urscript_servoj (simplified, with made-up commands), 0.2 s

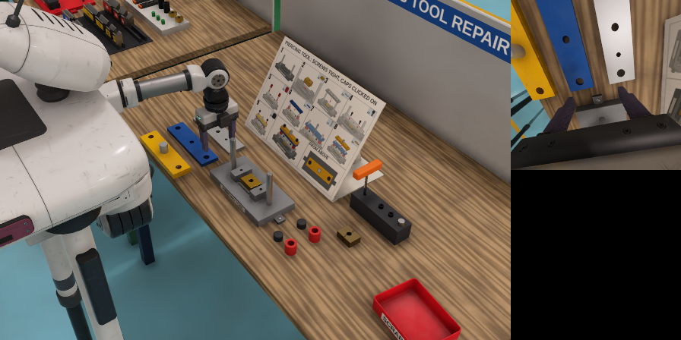R joints -88 90 88 103 90 92 75, 645 297 69, 0 -1 -100, 100 0 0, 78. Torso joints 660. Base. Camera -26 -871 1140, 42 62 -66, 82 -57 -1
servoj([-1.5312, 1.5637, 1.5367, 1.7964, 1.5629, 1.6074, 1.3091])
rq_move(75)
set_torso([0.660])
set_base([0.000, 0.000, 0.0000])

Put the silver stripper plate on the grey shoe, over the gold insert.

servoj([-1.4835, 1.5484, 1.5638, 1.6025, 1.5920, 1.5790, 1.4551])
